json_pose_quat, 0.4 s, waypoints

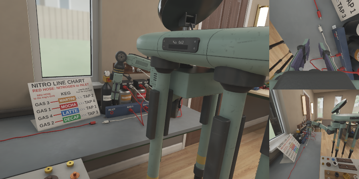R 628 70 950, 5 13 -99, 92 -40 -1, 29. Base. Camera -335 501 1271, 83 -50 -25, -50 -86 5
{"arm": {"position": [0.628, 0.070, 0.950], "rotation": [0.040, -0.835, -0.546, -0.054], "gripper": 0.029}, "base": [0.000, 0.000, 0.000]}

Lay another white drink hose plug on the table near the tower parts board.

{"arm": {"position": [0.688, 0.092, 0.796], "rotation": [0.052, -0.683, -0.727, -0.048]}}
